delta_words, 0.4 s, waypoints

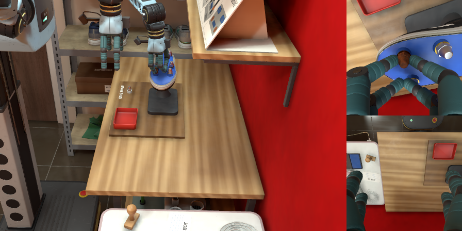R -159 522 1060, 0 100 0, -2 0 100, 112, tips 19 -66 131, 19 66 131, -19 66 131, -19 -66 131. L -19 703 1330, 13 99 -4, 30 0 95, 11, tips 18 13 131, 19 -15 131, -19 -7 128, -19 6 128. Base. Camera 940, 3 57 82, 100 -5 0

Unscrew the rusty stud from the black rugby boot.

R left 1 tipaway 0 L left 10 up 14 near 10 cw 43 open 8t500504500i500495500m500496500r500505500 B500500500
